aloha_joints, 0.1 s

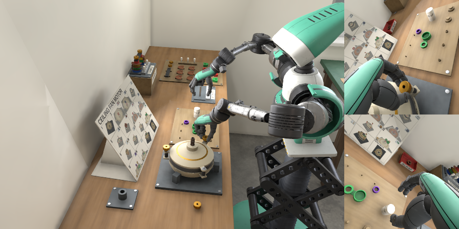R joints 98 75 -85 136 61 -75 64, 443 -208 150, 0 1 -100, 100 1 0, 51, tips 15 14 124, 23 80 125, 6 80 125, -10 40 66, -22 39 60. L joints 138 54 -136 134 72 -36 43, 411 98 104, 0 2 -100, -73 68 1, 18, tips 14 -31 124, 24 -65 126, 6 -62 125, -10 -41 58, -22 -41 52. Torso joints 235. Base. Camera 455 1283 926, 7 -85 -52, -99 -10 3
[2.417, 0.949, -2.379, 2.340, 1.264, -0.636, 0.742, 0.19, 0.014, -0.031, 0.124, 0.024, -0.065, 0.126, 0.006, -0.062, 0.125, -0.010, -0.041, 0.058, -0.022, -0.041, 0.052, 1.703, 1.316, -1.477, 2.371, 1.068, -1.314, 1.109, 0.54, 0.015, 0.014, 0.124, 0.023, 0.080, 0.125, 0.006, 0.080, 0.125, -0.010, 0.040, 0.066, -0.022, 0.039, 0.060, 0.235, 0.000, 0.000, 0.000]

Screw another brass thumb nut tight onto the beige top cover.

[2.305, 1.007, -2.281, 2.248, 1.634, -0.607, 0.112, 0.03, 0.017, -0.048, 0.119, 0.022, -0.053, 0.122, 0.006, -0.054, 0.122, -0.010, -0.042, 0.056, -0.021, -0.041, 0.051, 1.703, 1.319, -1.477, 2.374, 1.067, -1.314, 1.109, 0.53, 0.015, 0.014, 0.124, 0.023, 0.080, 0.125, 0.006, 0.079, 0.125, -0.010, 0.040, 0.066, -0.022, 0.039, 0.059, 0.235, 0.000, 0.000, 0.000]
